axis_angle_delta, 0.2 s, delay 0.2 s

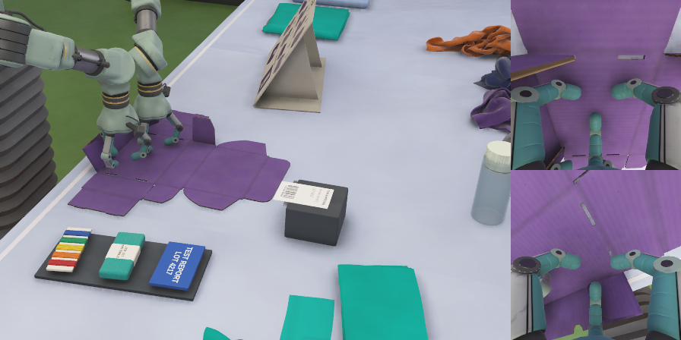R 503 -82 829, 0 0 -100, -89 -45 0, 45, tips 0 -31 132, 26 15 132, -26 14 132. L 533 52 803, 3 0 -100, 89 46 2, 46, tips 0 31 132, 26 -16 132, -26 -16 132. Base. Camera 1157 -1378 1656, -21 83 -51, 97 26 3

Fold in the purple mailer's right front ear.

right position: -0.7 0.6 -0.5; rotation: 0.92 -0.38 -0.12 0.4; gripper: 4.6; index: 0.0 0.0 0.0; middle: -0.1 0.0 0.0
left position: 0.0 0.0 -1.5; rotation: 0.37 -0.92 -0.09 0.6; gripper: 5.8; thumb: 0.0 0.0 0.0; index: 0.5 -0.6 0.7; middle: -0.9 -0.1 0.5
base: 0.0 0.0 0.0
